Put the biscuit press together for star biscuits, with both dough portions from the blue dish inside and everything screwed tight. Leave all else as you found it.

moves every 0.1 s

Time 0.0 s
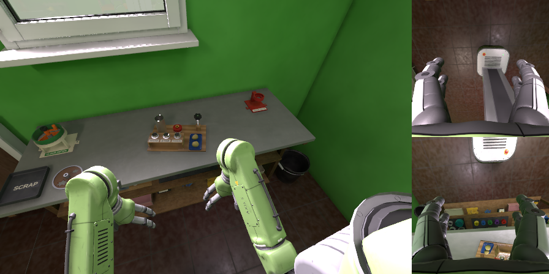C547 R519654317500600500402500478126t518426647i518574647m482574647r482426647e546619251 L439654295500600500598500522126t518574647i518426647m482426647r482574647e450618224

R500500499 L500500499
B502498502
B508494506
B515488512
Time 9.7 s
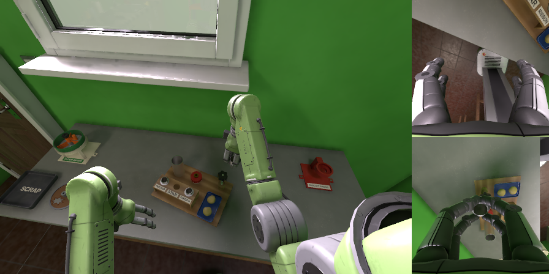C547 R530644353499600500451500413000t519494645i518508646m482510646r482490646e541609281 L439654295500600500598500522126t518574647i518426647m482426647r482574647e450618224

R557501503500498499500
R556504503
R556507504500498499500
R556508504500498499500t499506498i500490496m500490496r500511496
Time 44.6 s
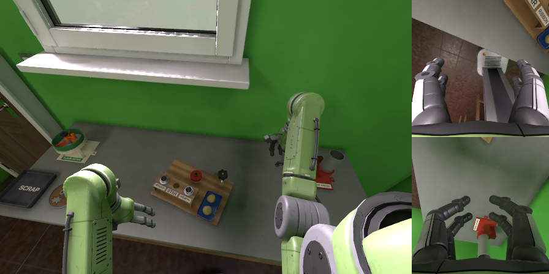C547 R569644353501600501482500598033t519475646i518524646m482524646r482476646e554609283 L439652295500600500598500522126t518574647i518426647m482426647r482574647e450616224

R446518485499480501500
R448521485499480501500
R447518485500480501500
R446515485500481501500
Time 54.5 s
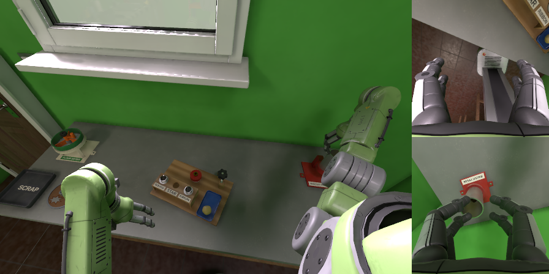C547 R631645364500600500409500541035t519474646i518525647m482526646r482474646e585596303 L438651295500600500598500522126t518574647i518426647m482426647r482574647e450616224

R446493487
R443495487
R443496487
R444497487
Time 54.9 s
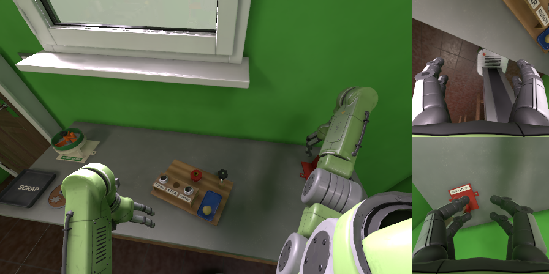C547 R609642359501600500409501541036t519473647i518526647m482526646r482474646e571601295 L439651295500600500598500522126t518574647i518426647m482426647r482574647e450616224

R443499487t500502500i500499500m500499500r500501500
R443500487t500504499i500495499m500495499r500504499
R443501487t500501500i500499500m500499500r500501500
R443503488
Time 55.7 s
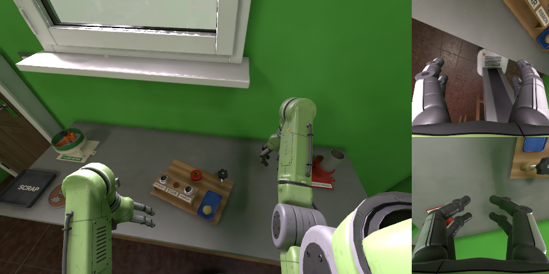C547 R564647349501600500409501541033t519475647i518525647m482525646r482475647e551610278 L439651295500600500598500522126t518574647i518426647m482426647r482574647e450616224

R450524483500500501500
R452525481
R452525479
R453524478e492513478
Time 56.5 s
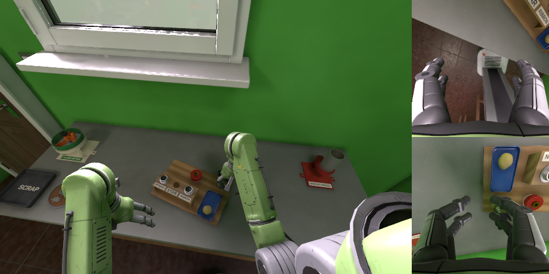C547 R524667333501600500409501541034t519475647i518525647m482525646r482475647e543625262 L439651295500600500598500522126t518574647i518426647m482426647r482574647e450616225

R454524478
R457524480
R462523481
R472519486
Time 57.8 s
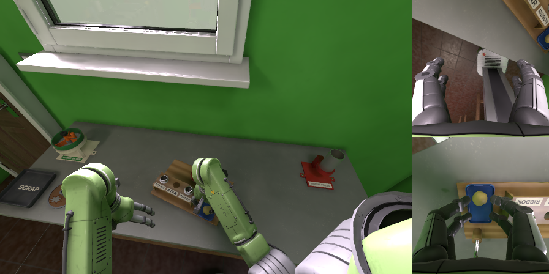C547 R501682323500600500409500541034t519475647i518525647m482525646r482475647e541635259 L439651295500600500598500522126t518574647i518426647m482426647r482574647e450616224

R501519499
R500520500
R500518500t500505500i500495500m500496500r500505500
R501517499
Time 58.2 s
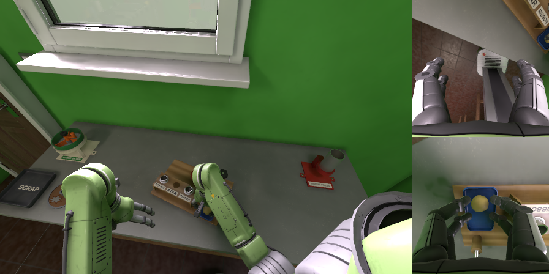C547 R501690323500600499409501541033t519476647i518524647m482524646r482475647e542638258 L439651295500600500598500522126t518574647i518426647m482426647r482574647e450616224

R501513499t500505500i500495500m500496500r500505500
R500507499t500504500i500495500m500496500r500505500
Rt500503500m500496500r500504500
Rt500502499i500497499m500498499r500503499
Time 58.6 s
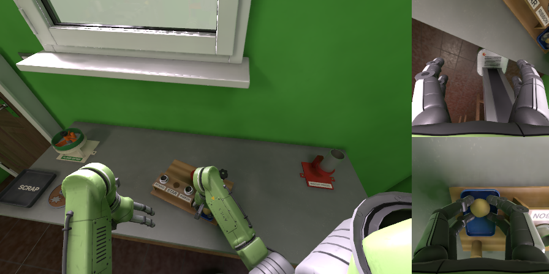C547 R501693323500600500409500541020t519482647i518518647m482519646r482481647e542639258 L439651295500600500598500522126t518574647i518426647m482426647r482574647e450616224

Rt500506498i500492497m500492498r500509497
Rt500509497i500487495m500488496r500513495
Rm500488496r500512496
Rt500506498m500492497
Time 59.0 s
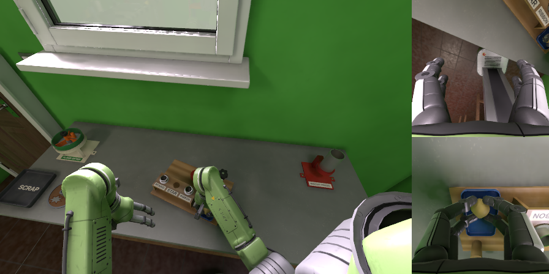C547 R501693323500600500409500541006t519488645i518511644m482512644r482489644e542639258 L439651295500600500598500522126t518574647i518426647m482426647r482574647e450616224

R501500499t500503499i500497499m500496499r500504499
Rt500501500i500500501m500499501r500501500
R501500500t500499501i500501502m500501501r500500501
R501500500i500502501m500501501r500499501
Ri500501501
Rm500501500
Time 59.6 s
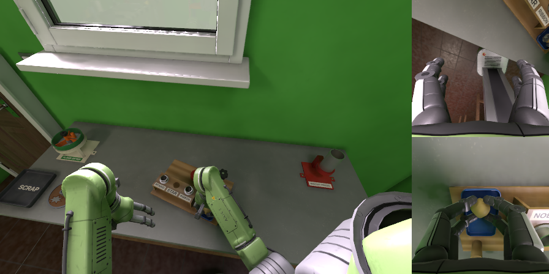C547 R502694323500600500409500541010t519487646i518513646m482514646r482487646e542639258 L439651295500600500598500522126t518574647i518426647m482426647r482574647e450616224

R501498499t500500501m500501500r500499500
R500490499i500500501e500494500
R501480500e500492500
R506476502500498500500
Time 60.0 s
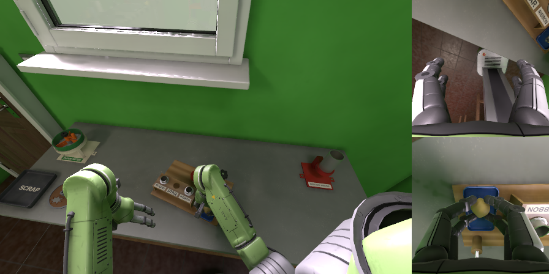C547 R502690323500600500409500540011t519487647i518514647m482515646r482486646e542639258 L439652295500600500598500522126t518574647i518426647m482426647r482574647e450617224

R514477505500496500500i500499499r500501500
R526475511500493500500
R538472517500490500500
R545471520500488500500m500500501
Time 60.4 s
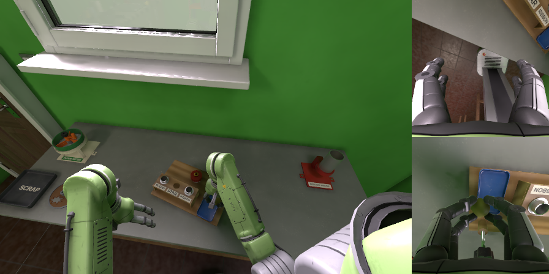C547 R514679329499600500405499530011t519487647i518514646m482515646r482486646e543635259 L439652295500600500598500522126t518574647i518426647m482426647r482574647e450617224

R547471521500488499500
R548471521500488499500
R548471521500488499500
R549472520500488499500
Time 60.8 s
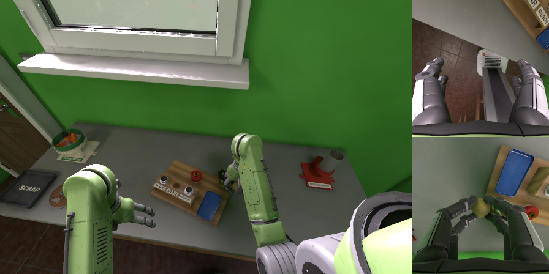C547 R533667337499600500401499513011t519487647i518514646m482515647r482486646e544627263 L439652295500600500598500522126t518574647i518426647m482426647r482574647e450617224

R548472520500488499500
R548471519500488499500
R548470518500488499500
R549469516500488499500e511480522
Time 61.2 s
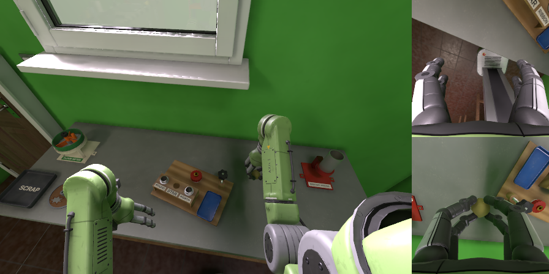C547 R553656345499600499400499496011t519487647i518514646m482515647r482486646e547617271 L439652295500600500598500522126t518574647i518426647m482426647r482574647e450617224

R549470515501488499500
R549471514501488499500
R550472513500488499500e518480524
R552475512500488499500
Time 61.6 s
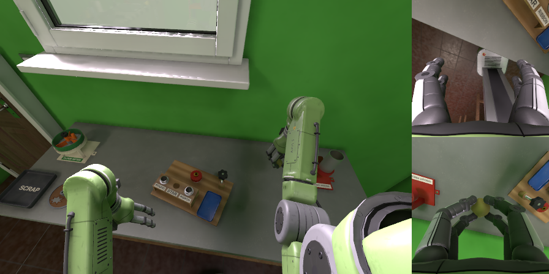C547 R574644352499600500402499479011t519487647i518514646m482515647r482486646e553609281 L439652295500600500598500522126t518574647i518426647m482426647r482574647e450617224

R554480511500488499500
R556486510501488499500
R557491511501488499500
R557496511501488500500e529486521 Le500501500
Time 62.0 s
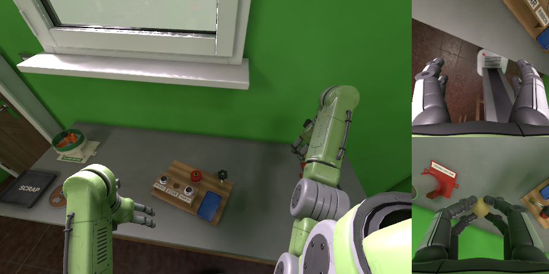C547 R597639356499600499407499463011t519487647i518514646m482515647r482486646e564602290 L439652295500600500598500522126t518574647i518426647m482426647r482574647e450617224

R557500511501488499500
R557503511501488499500
R556506512501488499500
R556508512501488499500
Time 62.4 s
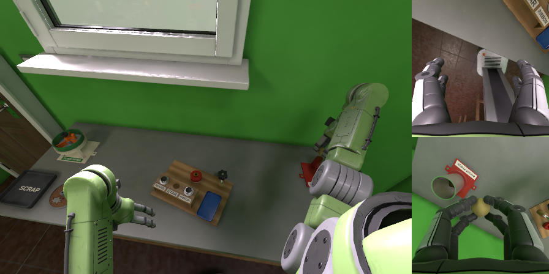C547 R621641361499600499415499448011t519487647i518514646m482515647r482486646e577597299 L439652295500600500598500522126t518574647i518426647m482426647r482574647e450618224

R554511511501488499500
R547512510501490499500
R537514508502492499500
R522516505502494498500
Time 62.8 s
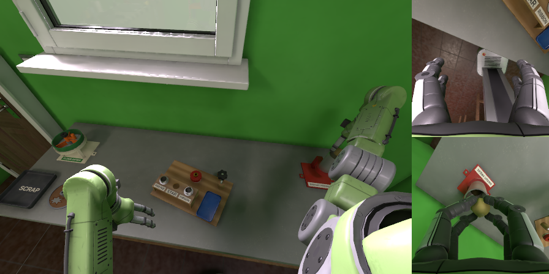C547 R639647365499600499422498437011t519487647i518514646m482515647r482486646e590592306 L438652295500600500598500522126t518574647i518426647m482426647r482574647e450618224

R507517502
R499511501
hold
R498500499
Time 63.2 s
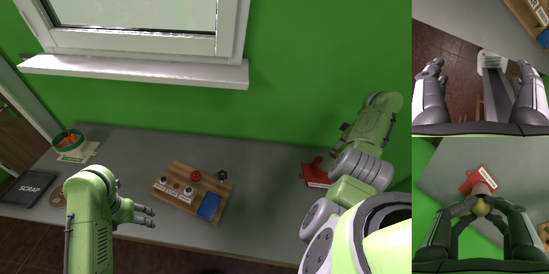C547 R640650366500600500423500436011t519487647i518514646m482515647r482486646e591594306 L438652295500600500598500522126t518574647i518426647m482426647r482574647e450618224

hold
hold
Rt500497500i500503501m500502500r500497501
Rt500491500i500508501m500507500r500492501
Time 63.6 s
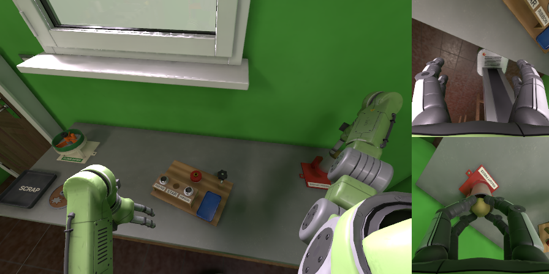C547 R640651366500600500423500436013t519485647i518515646m482516647r482485646e591594306 L438652295500600500598500522126t518574647i518426647m482426647r482574647e450618224

Rt500488500i500512501m500510500r500488501
Ri500510500m500509500r500490500
hold
hold
hold
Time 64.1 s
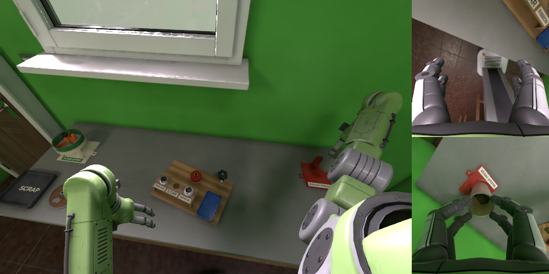C547 R640651366500600500423500436035t519474647i518526647m482526647r482474647e591594306 L438652295500600500598500522126t518574647i518426647m482426647r482574647e450618224

R499498499
R495493498500498500500
R488488498500496500500t500498500i500502500m500502500r500498500
R475487498500493500500t500492500i500508500m500508500r500492500
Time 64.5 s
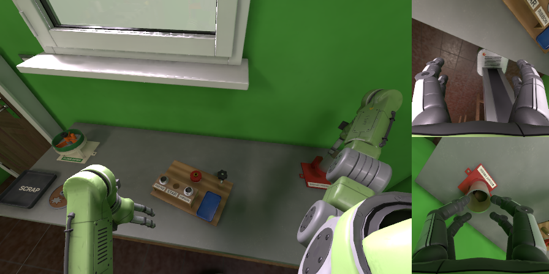C547 R637648366500600500426500433037t519473647i518527647m482527647r482473647e589594306 L438652295500600500598500522126t518574647i518426647m482426647r482574647e450618224

R462489497500490500500t500487500i500513500m500513500r500487500
R451491497500488500500
R445492497499486500500
R443493497499485501500
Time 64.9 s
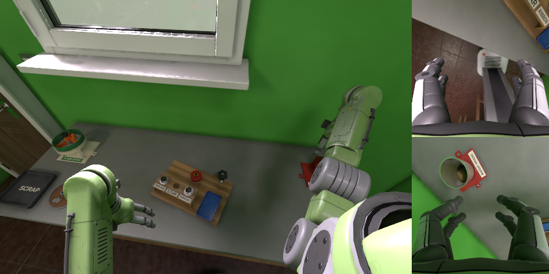C547 R618644365501600500439501421061t519461647i518538647m482539647r482462647e578598301 L438652295500600500598500522126t518574647i518426647m482426647r482574647e450617224

R442495497499485501500
R443496497500485501500
R442497497500485501500
R442497498499485501500
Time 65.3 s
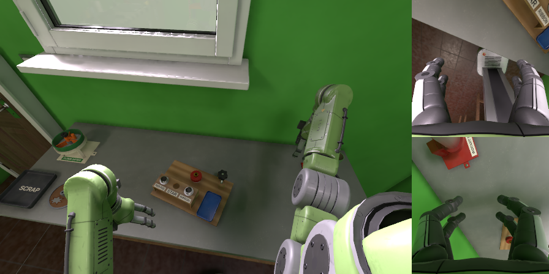C547 R594643364500600501457501410062t519461647i518539647m482539647r482461647e566600296 L439652295500600500598500522126t518574647i518426647m482426647r482574647e450617224

R442498498499485501500
R442500498499485500500
R442501498500485500500
R442502499500485501500e478508494
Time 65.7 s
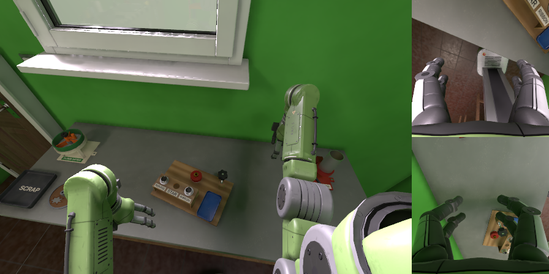C547 R571643364501600500478501403062t519461647i518539647m482539647r482461647e556601292 L439652295500600500598500522126t518574647i518426647m482426647r482574647e450617224

R443503499500485501500e480510497
R444506499499485501500e481511499 Le500497499
R444507500499485501500
R444509501500485501500
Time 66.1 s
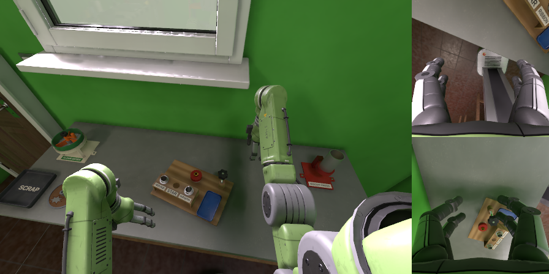C547 R547645364500600500499500400062t519461647i518539647m482539647r482461647e547604291 L439651295500600500598500522126t518574647i518426647m482426647r482574647e450616224

R445511501500485500500
R445514500500485501500
R446516501500485501500
R447519501501485501500
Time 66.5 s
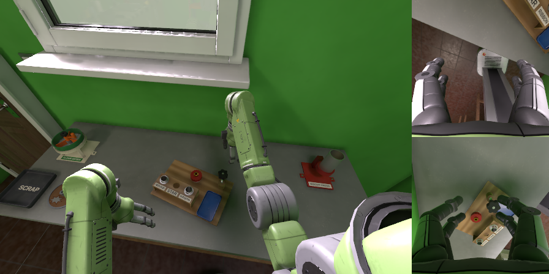C547 R525651365501600499521499402062t519461647i518539647m482539647r482461647e539608292 L439651295500600500598500522126t518574647i518426647m482426647r482574647e450616224

R448522501501485501500
R450525501500485501500e481509505
R452527500500485501500
R454531499501485501500
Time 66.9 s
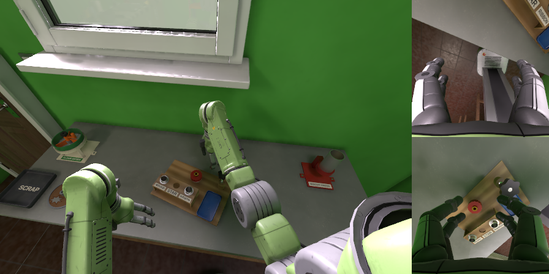C547 R504662365500600499541499409062t519461647i518539647m482539647r482461647e531612294 L439652295500600500598500522126t518574647i518426647m482426647r482574647e451616224

R457534497501486501500
R463536496501486501500
R471535496501488501500
R482531496501490501500
